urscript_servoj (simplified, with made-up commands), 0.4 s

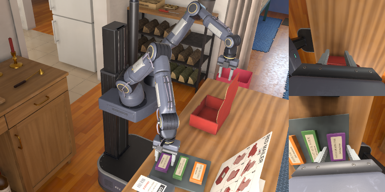R joints -2 39 -54 88 19 53 -149, 432 -478 31, -1 0 -100, -99 -15 1, 63. L joints 5 27 21 88 -30 74 -68, 487 191 161, -1 0 -100, 100 -4 -1, 50. Torso joints 492. Base. Camera 783 -1352 990, -39 74 -55, 87 49 3
right: servoj([-0.0345, 0.6802, -0.9362, 1.5443, 0.3357, 0.9284, -2.6090])
right: rq_move(108)
left: servoj([0.0859, 0.4702, 0.3658, 1.5427, -0.5212, 1.2936, -1.1790])
left: rq_move(140)
set_torso([0.492])
set_base([0.000, 0.000, 0.0000])

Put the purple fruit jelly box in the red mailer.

right: servoj([-0.0188, 0.6927, -0.9219, 1.5485, 0.3430, 0.9095, -2.6151])
right: rq_move(115)
left: servoj([0.0872, 0.4687, 0.3657, 1.5431, -0.5207, 1.2944, -1.1808])
set_base([0.000, 0.000, -0.0001])
